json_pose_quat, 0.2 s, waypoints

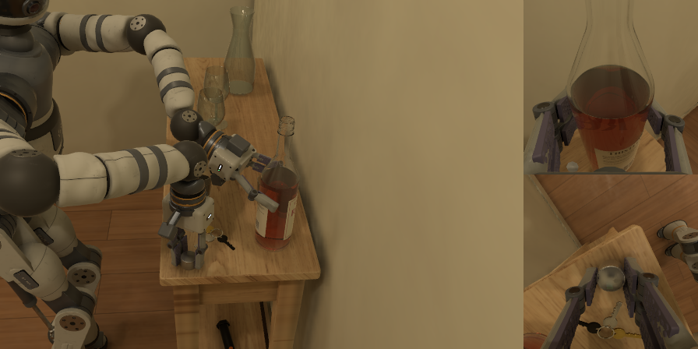R 372 -314 23, 0 0 -100, -86 51 0, 31. L 551 -259 134, 77 -53 -34, -57 -82 1, 74. Camera 379 -1049 780, 13 79 -60, 99 -12 6
{"right": {"position": [0.372, -0.314, 0.023], "rotation": [0.000, -0.496, 0.868, 0.002], "gripper": 0.031}, "left": {"position": [0.551, -0.259, 0.134], "rotation": [0.173, 0.782, -0.241, 0.549], "gripper": 0.074}}

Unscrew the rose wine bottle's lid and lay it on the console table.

{"right": {"position": [0.372, -0.314, 0.021], "rotation": [0.001, -0.497, 0.868, 0.002], "gripper": 0.056}, "left": {"position": [0.551, -0.260, 0.133], "rotation": [0.170, 0.784, -0.238, 0.547], "gripper": 0.102}}
